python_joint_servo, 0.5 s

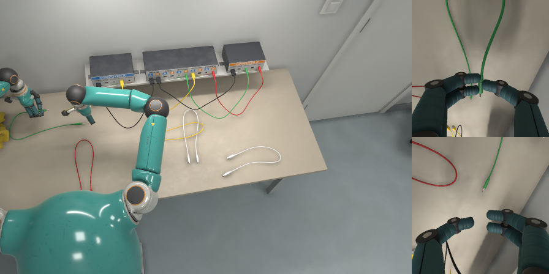R joints 124 52 -79 99 -90 83 -128, 554 -46 121, 23 6 -97, 89 39 23, 19, tips 0 -18 130, 12 18 131, -12 17 131. L joints 126 54 -95 67 -62 81 34, 622 155 90, -8 -16 -98, 100 -4 -8, 2, tips 0 11 131, 12 -7 131, -12 -9 132. Torso joints 356. Base. Camera -220 -287 1347, 42 -18 -89, -22 -97 10
right.servo_j([2.171, 0.908, -1.373, 1.728, -1.572, 1.444, -2.239])
right.gripper.move(0.019)
right.move_thumb(0.000, -0.018, 0.130)
right.move_index(0.012, 0.018, 0.131)
right.move_middle(-0.012, 0.017, 0.131)
left.servo_j([2.196, 0.948, -1.658, 1.166, -1.078, 1.418, 0.594])
left.gripper.move(0.002)
left.move_thumb(0.000, 0.011, 0.131)
left.move_index(0.012, -0.007, 0.131)
left.move_middle(-0.012, -0.009, 0.132)
torso.move(0.356)
base.move(0.000, 0.000, 0.000)

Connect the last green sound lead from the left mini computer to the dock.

right.servo_j([2.190, 0.514, -1.506, 1.180, -1.484, 1.574, -1.987])
right.move_middle(-0.012, 0.018, 0.131)
left.servo_j([2.196, 0.962, -1.657, 1.164, -1.078, 1.427, 0.581])
left.gripper.move(0.000)
left.move_thumb(0.000, -0.012, 0.112)
left.move_index(0.012, 0.011, 0.118)
left.move_middle(-0.012, 0.012, 0.118)
